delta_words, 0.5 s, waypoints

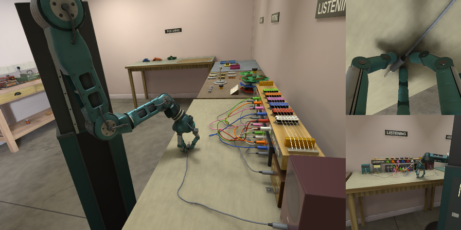R 16 490 796, 6 100 4, -100 6 0, 28, tips 0 -23 152, 19 11 151, -19 11 152. Base. Camera 505, -4 38 92, 100 10 0

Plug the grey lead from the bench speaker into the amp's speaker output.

R down 5 away 1 ccw 1 close 13t500508500i497499501m507496500 B501500500
